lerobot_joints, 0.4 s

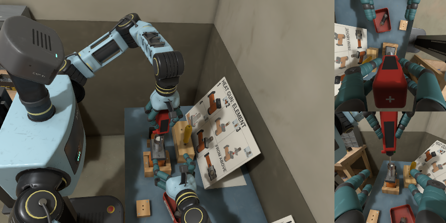R joints 62 66 -61 113 143 -60 21, 407 -84 287, -13 93 -34, 99 14 0, 83, tips 19 -50 131, 19 50 131, -19 49 131, -19 -50 131. L joints 120 24 -87 99 119 -100 86, 388 37 360, 1 0 -100, -99 -13 -1, 32, tips 19 24 130, 19 -24 131, -19 -25 130, -19 26 130. Torso joints 735. Base. Camera 291 -455 946, 14 66 -73, 99 -12 9
{"right_j1.pos": 62.0, "right_j2.pos": 66.3, "right_j3.pos": -61.5, "right_j4.pos": 113.2, "right_j5.pos": 143.2, "right_j6.pos": -59.6, "right_j7.pos": 20.7, "right_grip.pos": 74, "right_thumb_x.pos": 18.7, "right_thumb_y.pos": -49.7, "right_thumb_z.pos": 130.9, "right_index_x.pos": 18.6, "right_index_y.pos": 49.6, "right_index_z.pos": 131.4, "right_middle_x.pos": -18.6, "right_middle_y.pos": 49.5, "right_middle_z.pos": 131.2, "right_ring_x.pos": -18.6, "right_ring_y.pos": -49.6, "right_ring_z.pos": 131.2, "left_j1.pos": 120.1, "left_j2.pos": 24.4, "left_j3.pos": -87.3, "left_j4.pos": 99.1, "left_j5.pos": 118.9, "left_j6.pos": -99.7, "left_j7.pos": 85.5, "left_grip.pos": 29, "left_thumb_x.pos": 18.5, "left_thumb_y.pos": 24.3, "left_thumb_z.pos": 130.2, "left_index_x.pos": 18.6, "left_index_y.pos": -24.4, "left_index_z.pos": 130.5, "left_middle_x.pos": -18.6, "left_middle_y.pos": -25.1, "left_middle_z.pos": 129.8, "left_ring_x.pos": -18.6, "left_ring_y.pos": 26.2, "left_ring_z.pos": 130.1, "t1.pos": 734.7, "forward.pos": 0.0, "left.pos": 0.0, "turn_left.pos": 0.0}

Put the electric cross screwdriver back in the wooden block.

{"right_j1.pos": 62.1, "right_j2.pos": 66.1, "right_j3.pos": -61.6, "right_j4.pos": 113.1, "right_j5.pos": 143.0, "right_j6.pos": -59.6, "right_j7.pos": 20.7, "right_grip.pos": 75, "right_thumb_x.pos": 18.6, "right_thumb_y.pos": -49.7, "right_thumb_z.pos": 130.8, "right_index_x.pos": 18.6, "right_index_y.pos": 49.5, "right_index_z.pos": 131.3, "right_middle_x.pos": -18.6, "right_middle_y.pos": 49.6, "right_middle_z.pos": 131.1, "right_ring_x.pos": -18.6, "right_ring_y.pos": -49.6, "right_ring_z.pos": 131.1, "left_j1.pos": 120.8, "left_j2.pos": 31.7, "left_j3.pos": -87.4, "left_j4.pos": 93.3, "left_j5.pos": 116.9, "left_j6.pos": -106.0, "left_j7.pos": 70.2, "left_grip.pos": 16, "left_thumb_x.pos": 17.5, "left_thumb_y.pos": 3.6, "left_thumb_z.pos": 123.1, "left_index_x.pos": 20.6, "left_index_y.pos": 9.5, "left_index_z.pos": 115.4, "left_middle_x.pos": -16.6, "left_middle_y.pos": 12.1, "left_middle_z.pos": 110.0, "left_ring_x.pos": -16.6, "left_ring_y.pos": -13.3, "left_ring_z.pos": 109.3, "t1.pos": 734.9, "forward.pos": -0.1, "left.pos": -0.1, "turn_left.pos": 0.0}
